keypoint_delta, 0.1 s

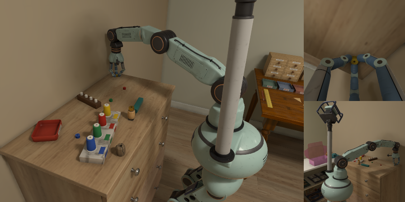R -194 549 1200, 0 100 0, -96 -1 27, 15, tips 0 -15 146, 13 8 146, -13 8 146. Base. Camera 563, 3 52 85, 100 -6 0

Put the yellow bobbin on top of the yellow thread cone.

R500499500486500504514500496t500509496i487493492m513493492 B500500500
